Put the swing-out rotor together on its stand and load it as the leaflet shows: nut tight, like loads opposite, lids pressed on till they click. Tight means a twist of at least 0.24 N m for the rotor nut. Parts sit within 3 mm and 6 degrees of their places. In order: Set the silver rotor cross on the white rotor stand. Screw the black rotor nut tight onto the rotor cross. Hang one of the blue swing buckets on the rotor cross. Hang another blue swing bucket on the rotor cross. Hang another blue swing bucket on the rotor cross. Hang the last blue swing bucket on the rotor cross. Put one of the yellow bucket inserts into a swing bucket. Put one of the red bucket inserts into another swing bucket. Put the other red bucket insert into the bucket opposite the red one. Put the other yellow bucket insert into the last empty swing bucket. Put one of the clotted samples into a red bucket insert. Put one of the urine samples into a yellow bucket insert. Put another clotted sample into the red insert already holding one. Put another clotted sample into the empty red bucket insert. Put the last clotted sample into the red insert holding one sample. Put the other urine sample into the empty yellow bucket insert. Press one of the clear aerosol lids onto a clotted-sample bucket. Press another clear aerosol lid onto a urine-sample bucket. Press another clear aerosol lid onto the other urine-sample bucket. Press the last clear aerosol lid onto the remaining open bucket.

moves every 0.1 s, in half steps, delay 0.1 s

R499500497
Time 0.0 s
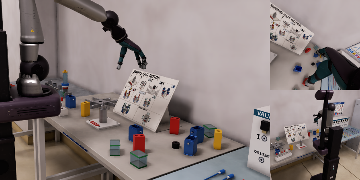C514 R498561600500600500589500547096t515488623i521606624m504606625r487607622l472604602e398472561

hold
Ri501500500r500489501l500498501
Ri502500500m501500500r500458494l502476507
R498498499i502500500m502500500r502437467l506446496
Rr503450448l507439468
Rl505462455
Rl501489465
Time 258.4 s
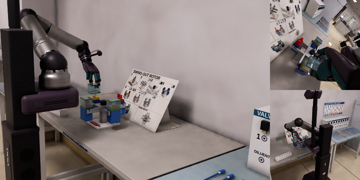C514 R447601679501600498557498418037t515521624i524573625m507573625r490543556l478542551e367512650

R502550497
R500552497
R501546496
R500534497
R500524497
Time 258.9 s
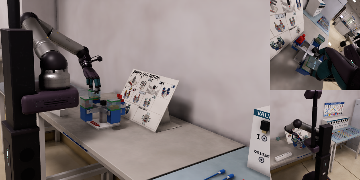C514 R447610679501600498557498418037t515521624i524573625m507573625r490543556l478542551e367516653

R500516497
R501510498
R500508497
hold
hold
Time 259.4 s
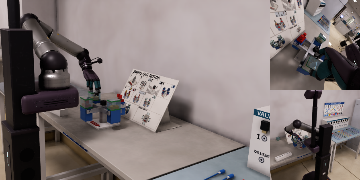C514 R447612679501600498557498418037t515521624i524573625m507573625r490543556l478542551e367517655

R500504497t502518496i499491498m499491497
R500502497t500502500i500499500m500499500
R500500497t500498500i500502500m500502500
R500498497t500497500i500504500m500504500
R500490497t500492500i500509500m500509500r500499502l500499501
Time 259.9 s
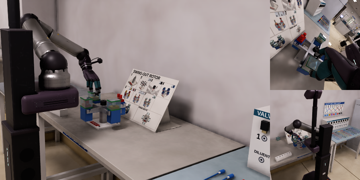C514 R447612679501600498557498418041t515518624i525574625m507575625r490543556l478542551e367517655

R501478498t500492500r500500504l500498504
R505454504500496500500t500495500i499504500m500504500r500499504l500499503
R510432513500492500500t500499500i499500500r500498507l501499505
R522418531497480500500t500501500m500499500
R533414550494468501500r500499504l500500503
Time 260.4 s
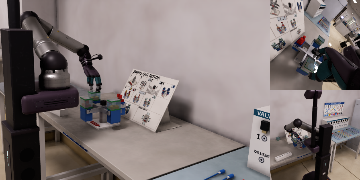C514 R448605680500600498559498419056t515511624i524581625m507582625r490540563l478540556e368514653

R544418565494458501500r500500502l500500502
R551424576494454501500l500500502
R554428581493450500500
R555434584493448500500
R555446584494448498500l501499501e533498520
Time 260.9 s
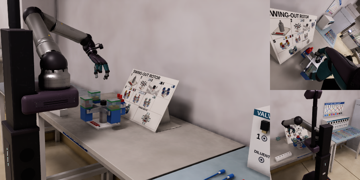C514 R457590694501600493580495440054t515512624i524581625m507581625r490540566l478540559e373509652

R553460582494448498500
R553472582494448498500
R553482582492448497500
R553488582495448496500
R553494582495448496500
